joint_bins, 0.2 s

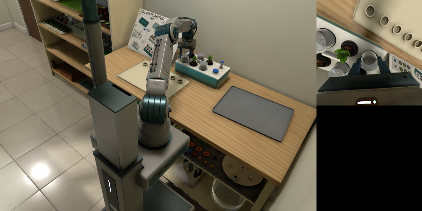R joints -36 60 -28 52 26 69 -22, 695 289 112, 5 4 -100, -56 83 0, 48. Torso joints 517. Base. Camera -504 -473 906, 59 47 -66, 65 -76 4

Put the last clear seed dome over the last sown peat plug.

128 128 128 128 128 128 128 137 128 128 128 128
